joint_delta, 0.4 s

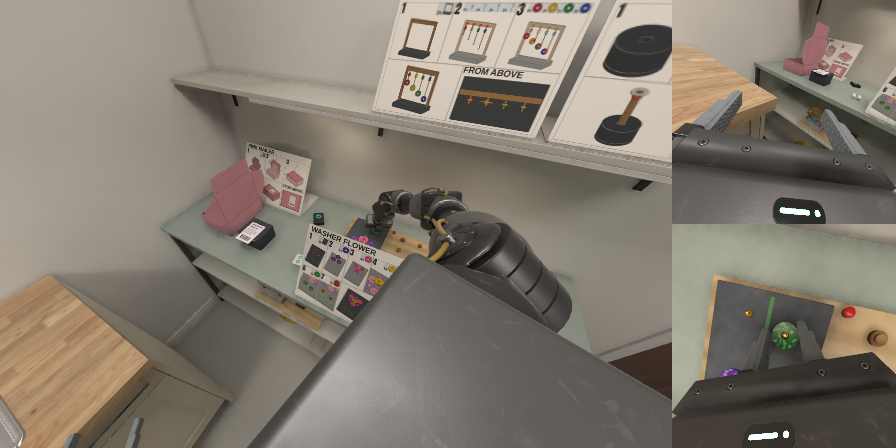R joints 30 59 -52 47 -36 -18 -69, 460 -737 51, 27 -32 -91, -77 -64 0, 36. L joints 15 51 -75 93 38 13 -136, 489 256 162, 82 -58 -7, -58 -81 -5, 110. Torso joints 945. Base. Head -48 45. Camera 105 -61 823, 47 -53 -71, -74 -67 0

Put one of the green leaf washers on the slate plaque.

R501494498489505504495510 B500500500
